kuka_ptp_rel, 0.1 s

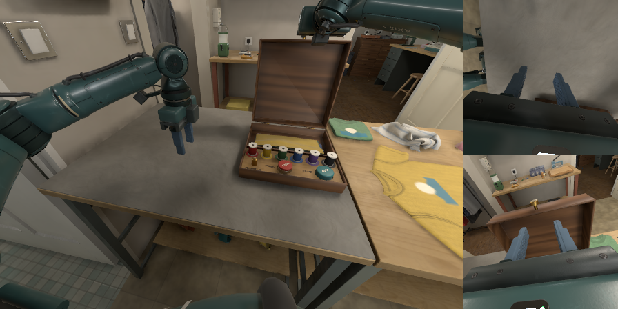R joints 118 12 -106 57 -123 48 65, 754 -87 361, 96 0 -27, 0 -100 -1, 46. L joints 93 45 -77 94 93 -106 -41, 485 229 115, 0 1 -100, 100 -1 0, 49. Torso joints 253. Base. Head 12 38. Camera 114 18 394, 77 16 -61, 21 -98 0

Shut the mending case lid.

R: PTP_REL {A1 -0.07, A2 -0.27, A3 -0.04, A4 -0.46, A5 0.04, A6 -0.11, A7 -0.30}
